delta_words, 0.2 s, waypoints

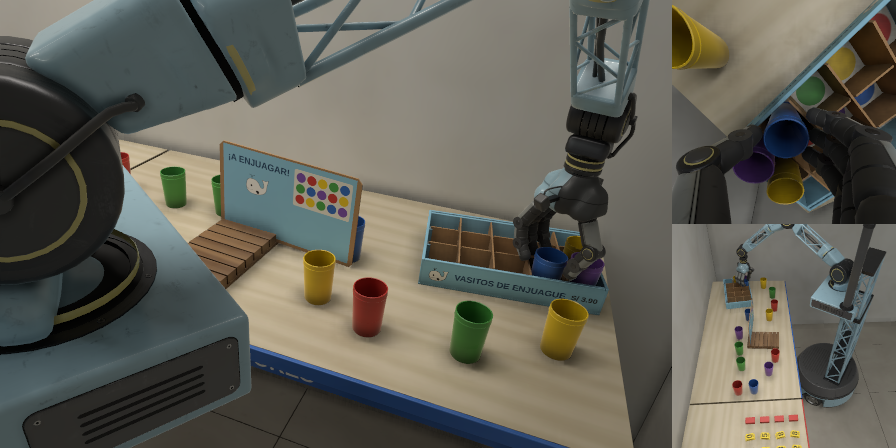R 434 494 801, -1 100 2, -50 -2 87, 63, tips 0 -42 176, 30 38 178, 0 44 179, -30 38 178. Base. Camera 584, 3 49 87, 100 -5 0

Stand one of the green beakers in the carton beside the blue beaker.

R up 2 open 1t500499500i500504500m500499499r500503500 B500500500
